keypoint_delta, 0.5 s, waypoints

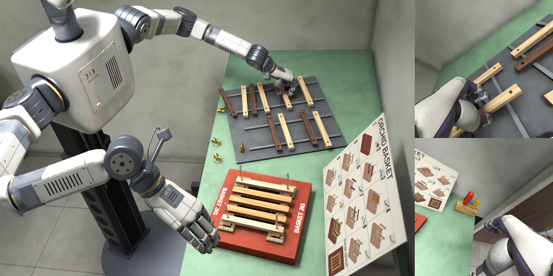R -132 770 511, 0 100 0, 87 0 -50, 96, tips 15 -12 123, 21 106 124, 4 106 125, -13 107 122, -28 104 102. L 176 1161 1392, 0 100 0, -99 0 -10, 14, tips 15 -32 124, 24 -62 125, 6 -62 125, -10 -40 63, -21 -39 57. Base. Camera 1198, -9 70 71, 99 12 0

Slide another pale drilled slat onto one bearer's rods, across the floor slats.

R500500500 L495417459514500502486500497t502479493i498511496m500511496r500500496l500499496 B500500500
